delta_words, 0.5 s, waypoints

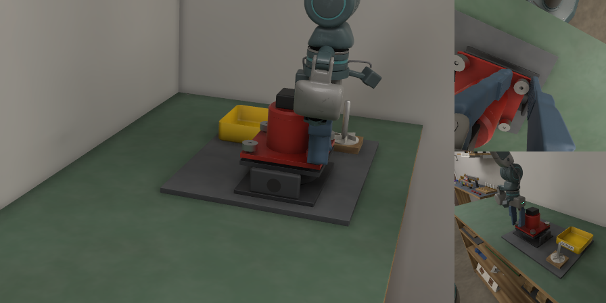R 162 398 1030, 0 100 -1, -21 -1 -98, 34. Camera 488, 1 36 93, 100 -4 0

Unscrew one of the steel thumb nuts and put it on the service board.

R left 15 away 4 tipaway 1 cw 55 close 1
